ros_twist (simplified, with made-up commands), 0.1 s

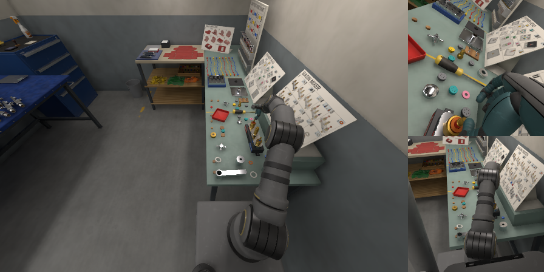R 666 -168 937, 3 16 -99, 95 -30 -2, 18, tips 14 18 90, 14 61 92, 6 36 62. Base. Head 0 50. Camera 17 158 1517, 64 0 -77, 0 -100 0

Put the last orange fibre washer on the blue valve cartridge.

twist: {linear: {x: -0.068, y: 0.033, z: 0.017}, angular: {x: 0.00, y: 0.00, z: 0.00}}
gripper: {position: 0.020}
thumb: {thumb_x: 0.001, thumb_y: -0.009, thumb_z: 0.000}
index: {index_x: 0.001, index_y: 0.019, index_z: -0.009}
middle: {middle_x: 0.000, middle_y: 0.000, middle_z: 0.000}
cmd_vel: {linear: {x: 0.000, y: 0.000}, angular: {z: 0.00}}
head: {pan: 0.00, tilt: 0.00}
